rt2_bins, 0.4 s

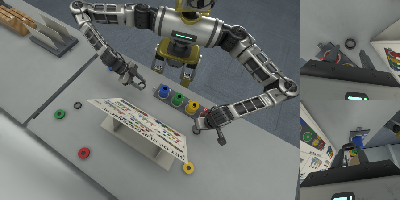R 320 -138 112, 1 72 -70, -100 1 0, 40. L 440 214 59, 0 0 -100, 35 -93 0, 62. Base. Camera 669 -12 744, -40 -9 -91, -30 95 4

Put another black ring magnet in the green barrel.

0 122 204 135 127 127 180 253 128 128 128 128 128 128 111 128 128 128
